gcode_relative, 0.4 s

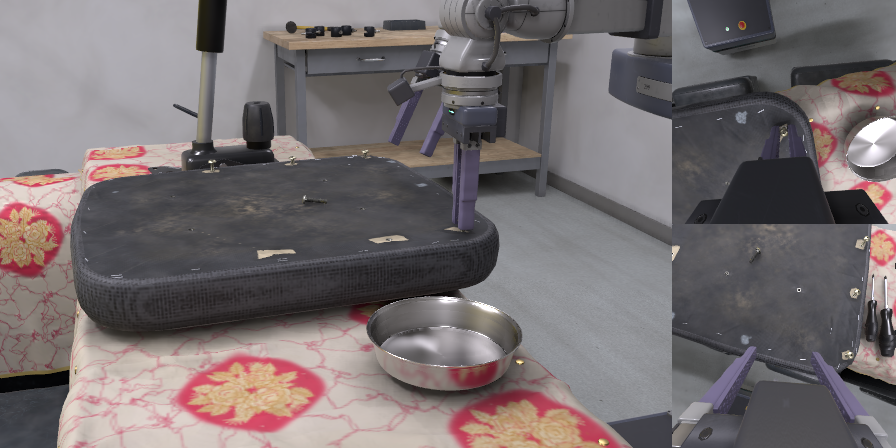R 596 -55 117, 46 10 -88, 21 -98 0, 80. L 638 228 89, 1 0 -100, 10 99 0, 12. Camera 1019 1029 378, -25 -91 -32, -96 27 -1

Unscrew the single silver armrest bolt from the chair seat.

T1 G91 G1 X0.3 Y0.1 Z0.1
T2 G91 G1 X-0.1 Y-0.9 Z-0.4 A-0.1 B0.3 C-25.1 S26.6
